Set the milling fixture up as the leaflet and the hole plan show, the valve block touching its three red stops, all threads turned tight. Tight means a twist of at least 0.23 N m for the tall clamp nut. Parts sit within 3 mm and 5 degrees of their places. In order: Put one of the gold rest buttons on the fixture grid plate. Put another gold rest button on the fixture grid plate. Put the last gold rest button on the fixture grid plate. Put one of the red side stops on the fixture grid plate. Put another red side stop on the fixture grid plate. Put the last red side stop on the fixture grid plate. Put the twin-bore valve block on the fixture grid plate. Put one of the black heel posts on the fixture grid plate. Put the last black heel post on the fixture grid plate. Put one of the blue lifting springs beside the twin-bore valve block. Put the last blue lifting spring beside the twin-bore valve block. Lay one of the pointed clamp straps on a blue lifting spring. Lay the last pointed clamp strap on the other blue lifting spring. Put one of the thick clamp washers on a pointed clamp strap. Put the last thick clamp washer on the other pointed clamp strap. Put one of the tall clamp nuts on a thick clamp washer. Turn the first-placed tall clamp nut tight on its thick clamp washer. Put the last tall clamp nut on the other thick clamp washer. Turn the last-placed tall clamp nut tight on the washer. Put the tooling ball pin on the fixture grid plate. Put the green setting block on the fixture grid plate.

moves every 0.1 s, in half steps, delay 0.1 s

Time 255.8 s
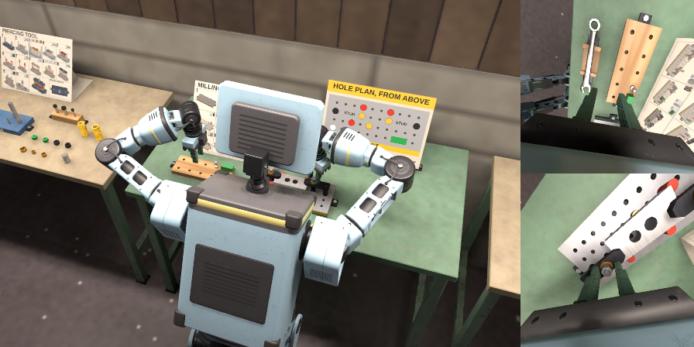C546 R539842565501600500425501566027e601788519 L428825583500600500534500594036e359795558

R500500500500484500473
R500502500500542500500e499488497
R500500500500588500500
R500500500500608500500
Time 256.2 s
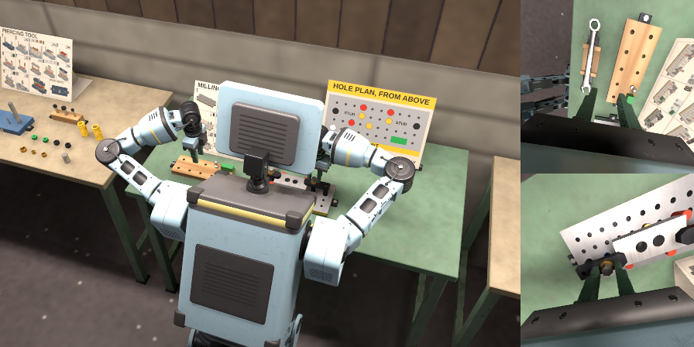C546 R539842565501600500415500553027e601788519 L428825583500600500534500594036e359795558

R500500500500612500500e499488497
R500502500500612500500
R499502502500612500500e496486500
R499500502500612500500
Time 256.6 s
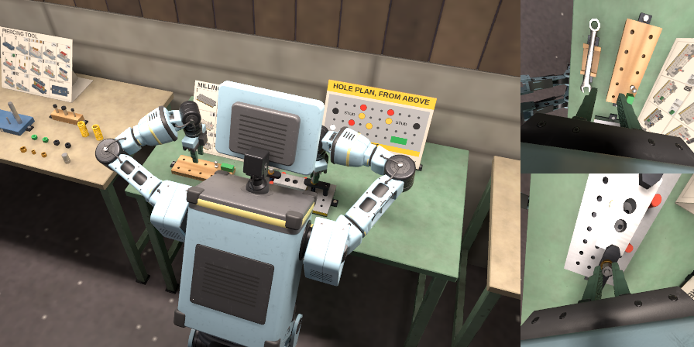C546 R539842565501600500480500598018e601786518 L428825583500600500534500594036e359795558

R499502502500612500500e497484498
R499500502500612500500
R499502502500612500500e494480498
R499502502500612500500
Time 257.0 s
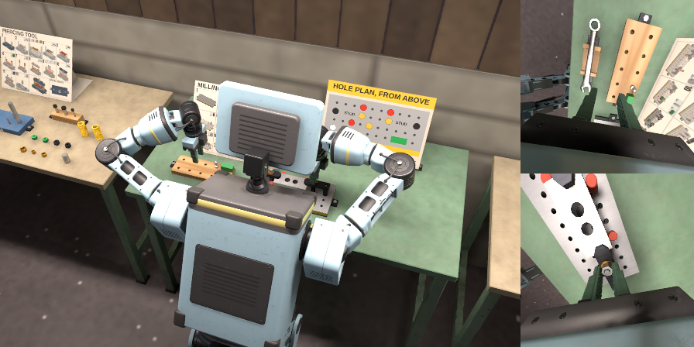C546 R539842565501600500559499581018e600783518 L428825583500600500534500594036e359795558

R499502502499612502500
R499502502499612502500e495482497
R501500503500612500500
R501500503500612500500
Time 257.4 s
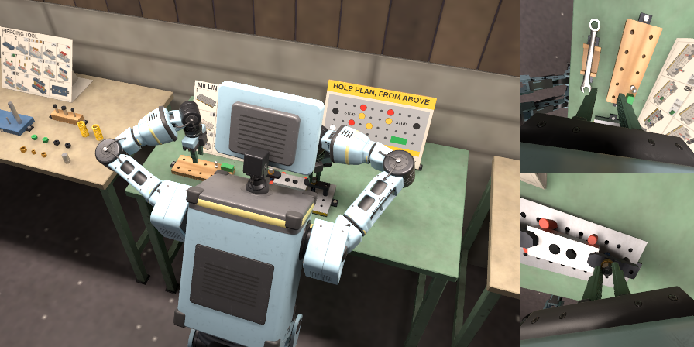C546 R539842565501600500599499510018e599779517 L428825583500600500534500594036e359795558

R501500503500614500500e493478496
R501500503500612500500
R501502503500612500500
R501502503500612500500e493480496
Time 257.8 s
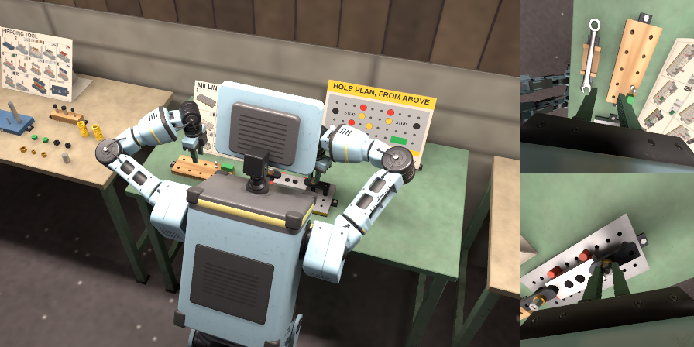C546 R539842565501600500575499434018e598775516 L428825583500600500534500594036e359795558

R499500502500606500500
R499500502500568500500
hold
hold
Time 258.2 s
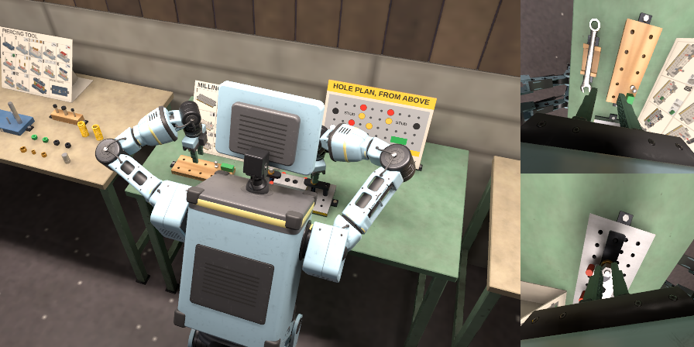C546 R539842565501600500515500401016e596771516 L428825583500600500534500594036e359795558

hold
R499500502500462500511
R499500502502422501500e503510502
R499500502502406501500
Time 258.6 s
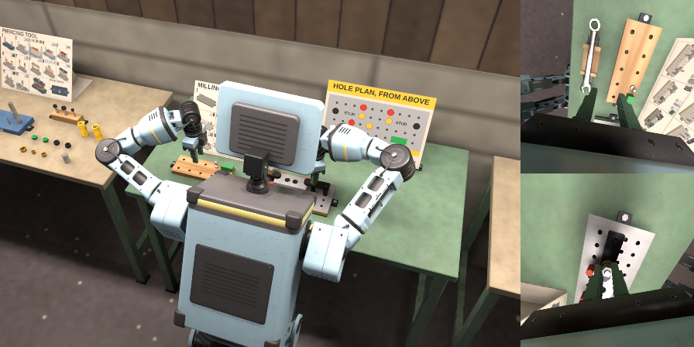C546 R539842565501600500523500403017e597772516 L428825583500600500534500594036e359795558

R500500500501404498500
R501500498500406500500
R500500500500412500500e506514502
R500500500500444500500
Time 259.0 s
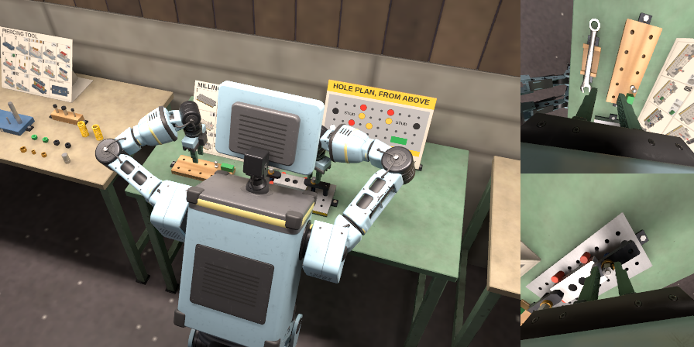C546 R539842565501600500580500440027e598776516 L428825583500600500534500594036e359795558

R500500500500486500473
R500500500500538500500
R500502500500578500500
R498500499500594500500e492480497
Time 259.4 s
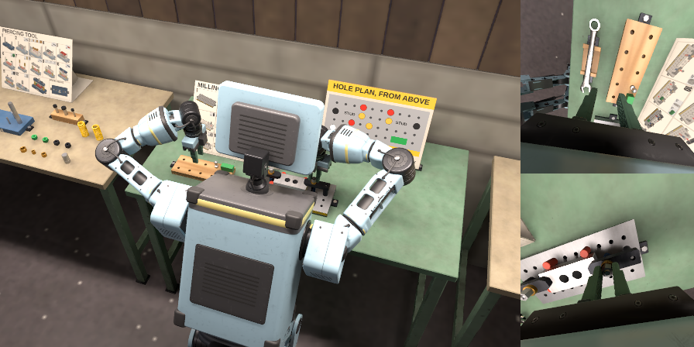C546 R539842565500600500587500451017e599776516 L428825583500600500534500594036e359795558

R498500499500590500500
R498500499500558500500
hold
R497500501499506502500
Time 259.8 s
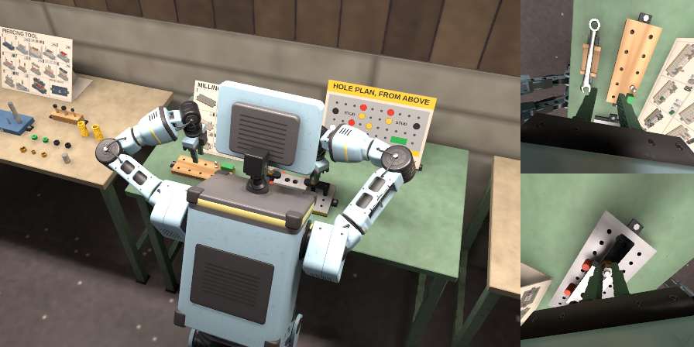C546 R539842565501600501546500411017e597773516 L428825583500600500534500594036e359795558

hold
hold
R497500501500524500500
R497500501500546500500e494488498
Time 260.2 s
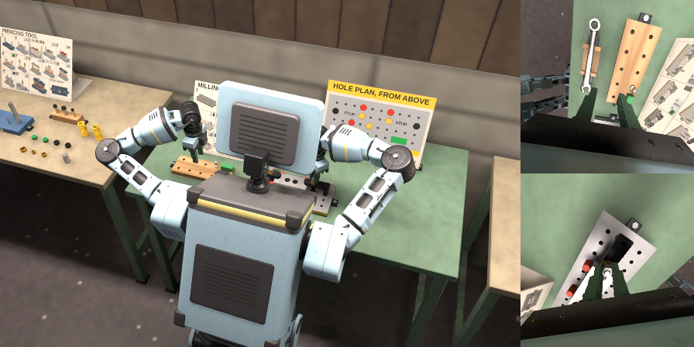C546 R539842565501600500544500410017e597773516 L428825583500600500534500594036e359795558

R497500501500536500500
hold
hold
R500500500500500500500
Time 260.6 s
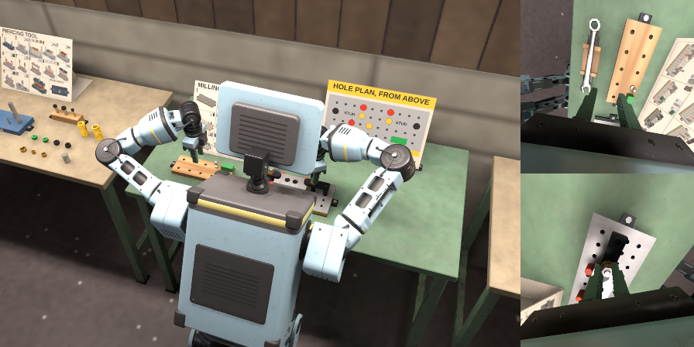C546 R539842565501600500525500403017e597772516 L428825583500600500534500594036e359795558

hold
hold
hold
R500500500500500500511
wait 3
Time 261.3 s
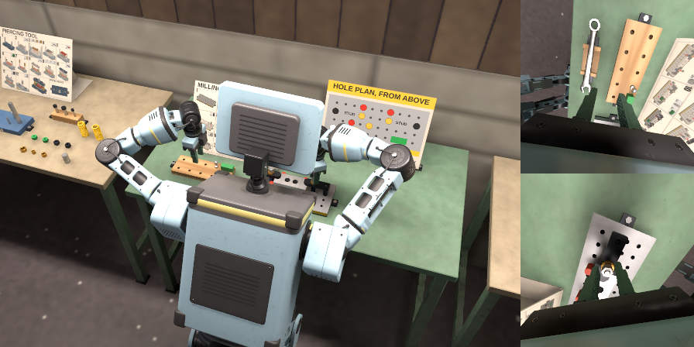C546 R539842565501600500525500403028e597772516 L428825583500600500534500594036e359795558

R500498500 L502500501500500500492
R500484500500502500500 L509502513
R501464498 L520506529
R514456490 L530524545
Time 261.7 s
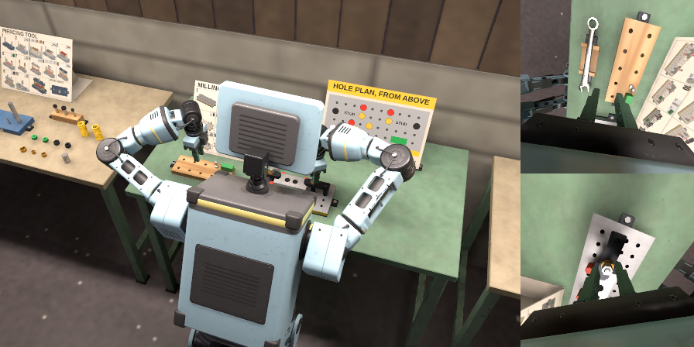C546 R539840565501600500524500403028e597771515 L429826585500600500534500594028e360795559

R531458477499500502500 L539546558
R551462461 L541562559
R565464449e556514434 L540568556500498500500
R574468443e562532428 L530564545
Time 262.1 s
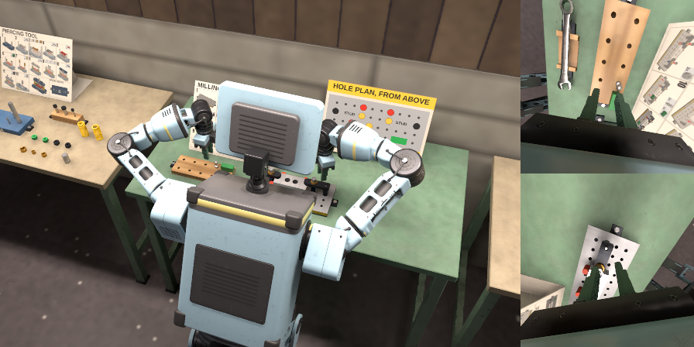C546 R547831559501600500524500403028e602769508 L437836597500600500534500594028e367796567

R580474441e560540424 L520554532503500499500
R581478440 L511536516
R579480439
R579484439
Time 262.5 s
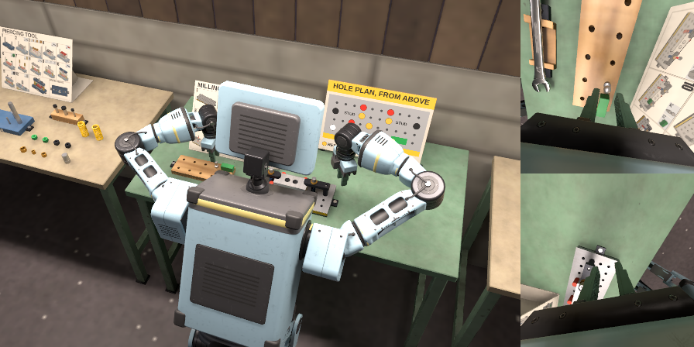C546 R564825546500600500524500403028e615776491 L441845603500600500533500594028e372800571

R579488439
R578494440
R576502444
R561512456
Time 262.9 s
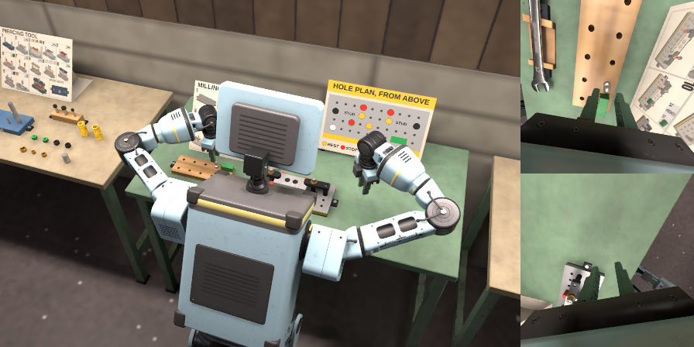C546 R581823533500600500524500403028e622783472 L441845603500600500533499594028e372800571

R544520468
R522518483
R508508495499500497500
R500502500
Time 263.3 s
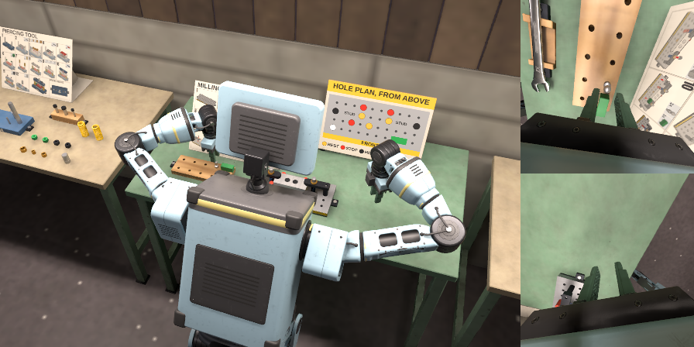C546 R589826527501600500524500403028e624790461 L441845602500600501533499594028e372800571

hold
hold
L500510500
L501524498
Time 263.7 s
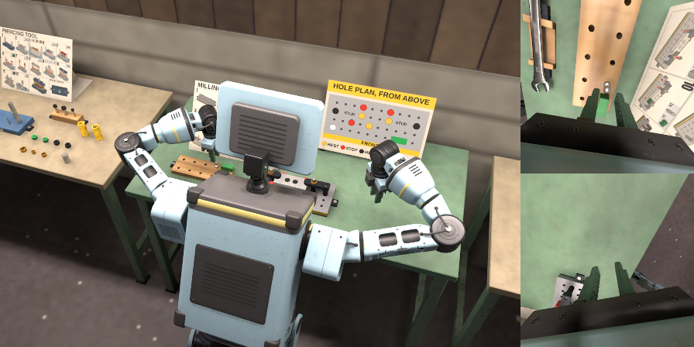C546 R589826527501600500524499403028e624790461 L441845603500600501533499594028e372800571

L501534498
L500536500e500504500
L500536500
L500534500
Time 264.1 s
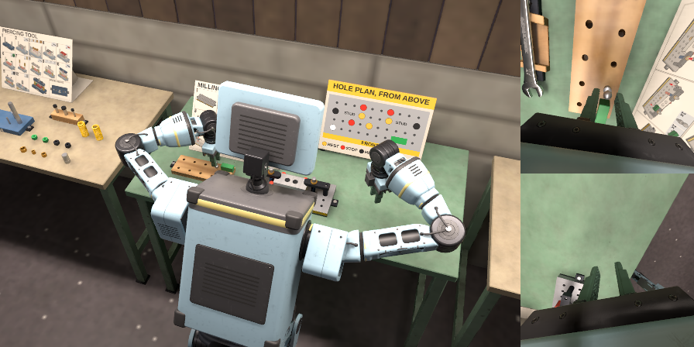C546 R589826527501600500524499403028e624790461 L441852602500600500533500594028e371801571

L500528500
L500516500
L500506500
L500502500
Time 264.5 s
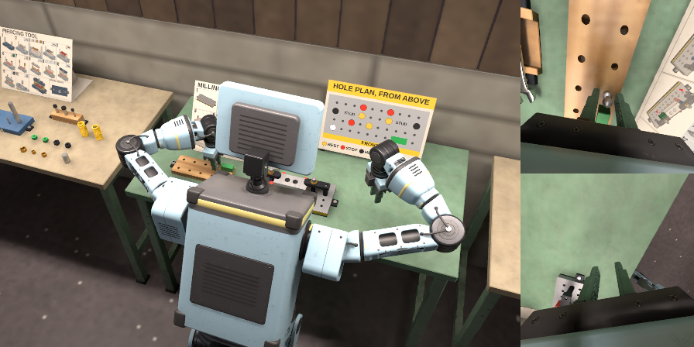C546 R589826527501600500524499403028e624790461 L441857602500600500533500594028e371803571

L500500500500500500472
hold
hold
hold
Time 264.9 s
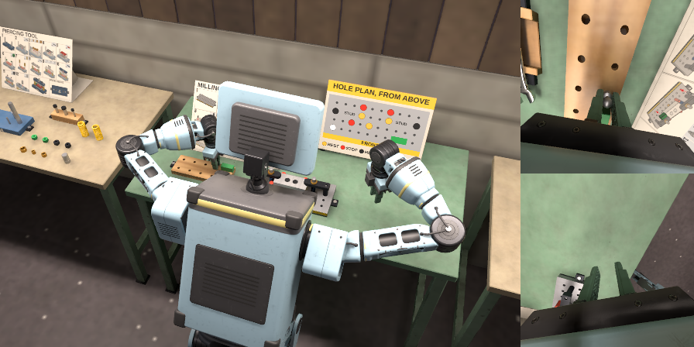C546 R589826527501600500524499403028e624790461 L441857602500600500533500594015e371803571

hold
hold
L500474500
L504450498
L514444490
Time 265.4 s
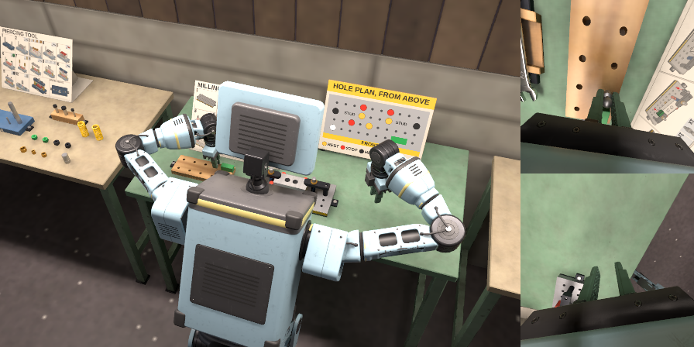C546 R589826527501600500524499403028e624790461 L441852602500600501533499594014e371802571

L524450480
L544458464
L563466450
L575480438e551480532
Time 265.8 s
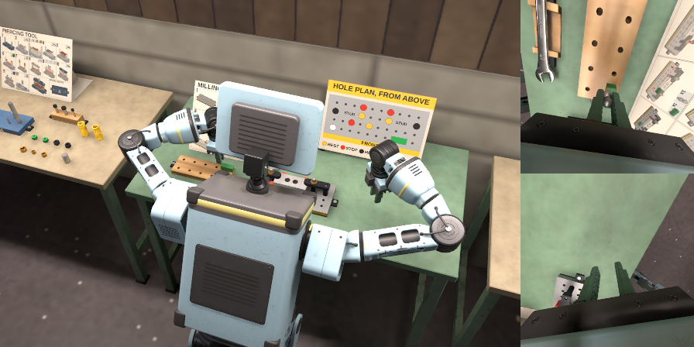C546 R589826527502600500524499403028e624790461 L448844597500600501533499594014e375799573

L580492433e561480534
L584502430e570486535
L584512430e577492535
L580522433e580500531
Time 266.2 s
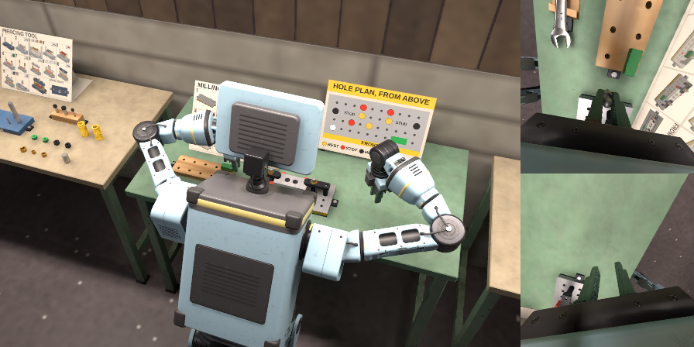C546 R589826527501600500524499403028e624790461 L466843583500600501533499594014e388795580

L572528439e578504526
L556536453
L538536470
L519524486
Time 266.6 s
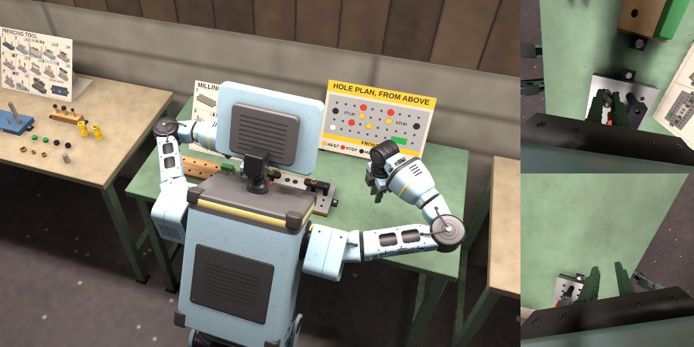C546 R589826527501600500524499403028e624790461 L480849571500600501533499594014e404796586

hold
hold
hold
L500504500
L500510500
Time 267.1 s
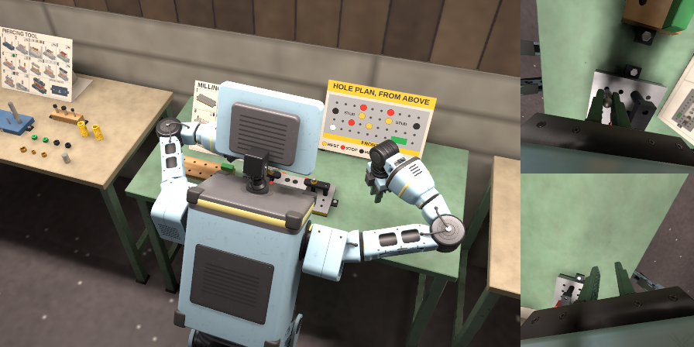C546 R589826527501600500524499403028e624790461 L481851570500600501533499594014e407798587

L501514498
L501516498
L500516500
L500516500500498500500
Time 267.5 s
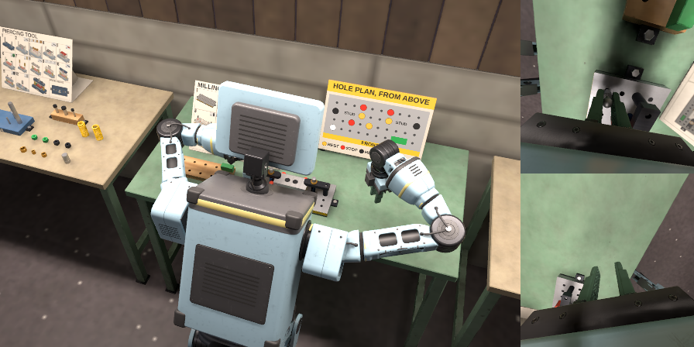C546 R589826527501600500524499403028e624790461 L481854570500600501533499594014e407799587

L500514500
L500510500
L500506500
hold
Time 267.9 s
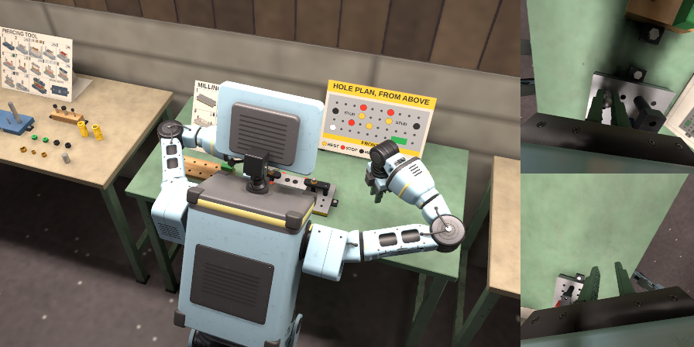C546 R589826527501600500524499403028e624790461 L481857570500600501533499595014e407801587

hold
L498502499500500500512
hold
hold
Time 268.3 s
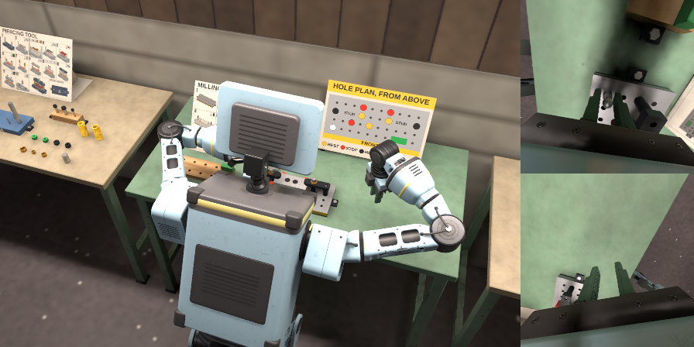C546 R589826527501600500524499403028e624790461 L481857570500600501533499595026e407801587

hold
L502486501
L501462503
L498442503
